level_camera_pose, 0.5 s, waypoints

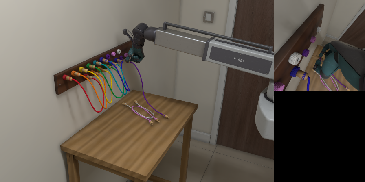R -43 532 1545, -51 85 -9, 43 35 84, 0, tips 20 36 105, 20 59 105, 7 32 69, -8 28 63, -17 31 55. Base. Camera 784, 0 42 91, 100 -1 0
R489633636449585491543535584000t500500500i500500500m500500500r500500500l500500500 B500500500

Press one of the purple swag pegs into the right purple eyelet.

R487629637447584492540534585000t501516488i501486492r500500499l501500501
